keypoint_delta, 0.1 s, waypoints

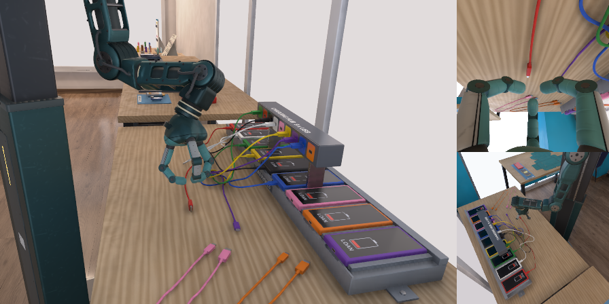R -65 353 705, 20 89 -41, 96 -26 -10, 27, tips 0 -22 136, 19 11 136, -18 11 136. Base. Camera 412, 2 36 93, 100 -4 0

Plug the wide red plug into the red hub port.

R502512490490500502480504493t500500501i501500500m501499500 B500500500
